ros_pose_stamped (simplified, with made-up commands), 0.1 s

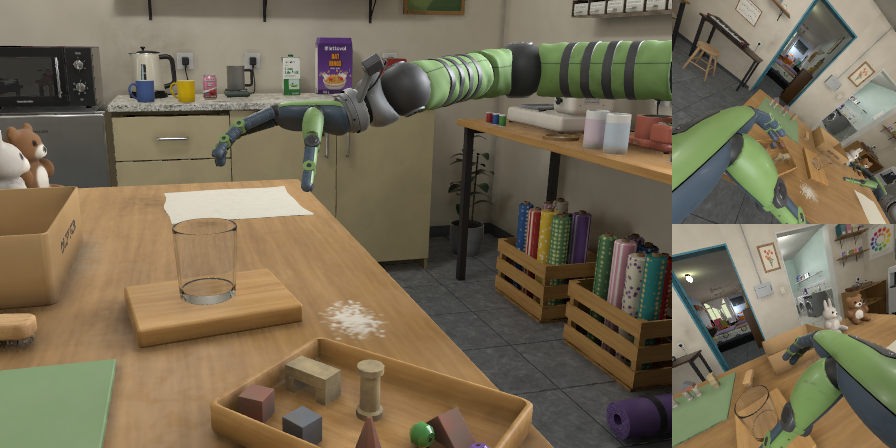R 820 -280 974, 60 54 -59, 76 -61 21, 118, tips 15 -27 141, 23 110 144, 7 110 144. L 531 202 1073, 33 -88 -35, -92 -38 7, 118, tips 15 27 141, 23 -110 144, 6 -110 144. Camera 935 584 1135, -23 -94 -27, -97 24 1
right_pose: {position: {x: 0.8204, y: -0.2800, z: 0.9735}, orientation: {x: -0.783, y: -0.429, z: -0.439, w: 0.105}}
right_gripper: {position: 0.1181}
right_thumb: {thumb_x: 0.0149, thumb_y: -0.0272, thumb_z: 0.1410}
right_index: {index_x: 0.0233, index_y: 0.1103, index_z: 0.1438}
right_middle: {middle_x: 0.0065, middle_y: 0.1105, middle_z: 0.1439}
left_pose: {position: {x: 0.5310, y: 0.2021, z: 1.0730}, orientation: {x: 0.692, y: -0.440, z: 0.458, w: 0.343}}
left_gripper: {position: 0.1181}
left_thumb: {thumb_x: 0.0151, thumb_y: 0.0275, thumb_z: 0.1409}
left_index: {index_x: 0.0232, index_y: -0.1102, index_z: 0.1438}
left_middle: {middle_x: 0.0061, middle_y: -0.1103, middle_z: 0.1437}

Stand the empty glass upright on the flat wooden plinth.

finished: true
